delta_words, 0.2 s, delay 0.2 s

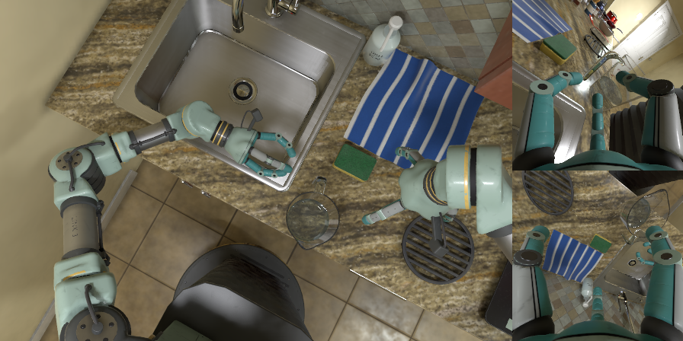R 266 729 69, 0 100 0, -88 0 47, 142, tips 0 -82 147, 71 41 147, -71 41 147. L 62 942 162, 89 17 -43, 2 -95 -32, 46, tips 0 39 146, 30 -17 146, -17 -10 147. Camera 1042, -1 99 16, 100 1 0

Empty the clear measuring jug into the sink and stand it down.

R right 0 tipaway 0 L right 40 down 23 near 21 close 1t500500500i500500500m500500500
